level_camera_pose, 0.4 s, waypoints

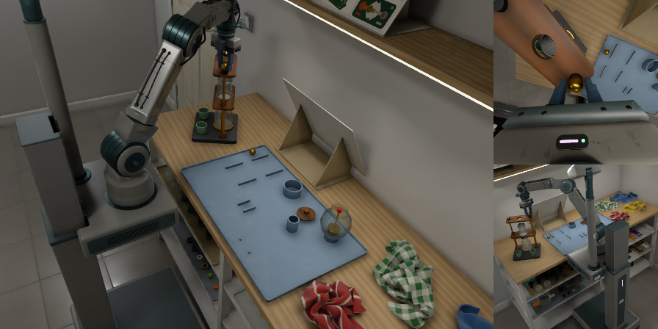R -41 670 1435, 0 100 0, 80 0 -60, 36. Base. Camera 1024, 4 63 78, 100 -7 0
R490667609500600500580500440036 B500500500

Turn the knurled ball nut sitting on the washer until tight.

hold
